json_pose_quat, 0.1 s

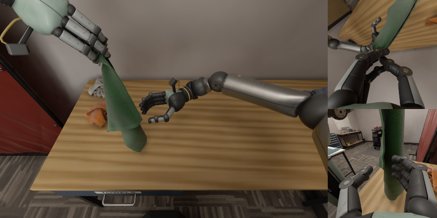R 469 57 1035, -49 86 -13, 87 49 -1, 44, tips 0 -32 145, 23 30 147, 0 30 147, -23 30 146. L 465 154 1273, 24 -55 -80, 64 71 -30, 0, tips 0 2 142, 23 6 142, 0 -15 150, -23 8 141. Base. Head 0 49. Camera 133 1 1443, 66 0 -75, 0 -100 0
{"right": {"position": [0.469, 0.057, 1.035], "rotation": [0.573, -0.380, -0.647, -0.330], "gripper": 0.044, "thumb": [0.000, -0.032, 0.145], "index": [0.023, 0.030, 0.147], "middle": [0.000, 0.030, 0.147], "ring": [-0.023, 0.030, 0.146]}, "left": {"position": [0.465, 0.154, 1.273], "rotation": [0.213, 0.297, 0.900, -0.237], "gripper": 0.000, "thumb": [0.000, 0.002, 0.142], "index": [0.023, 0.006, 0.142], "middle": [0.000, -0.015, 0.150], "ring": [-0.023, 0.008, 0.141]}, "base": [0.000, 0.000, 0.000], "head": [0.001, 0.850]}

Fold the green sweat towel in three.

{"right": {"position": [0.456, 0.069, 1.033], "index": [0.023, 0.031, 0.147]}, "left": {"thumb": [0.000, -0.013, 0.133], "index": [0.023, 0.007, 0.141], "middle": [0.000, 0.008, 0.141], "ring": [-0.023, 0.009, 0.141]}, "head": [0.001, 0.852]}
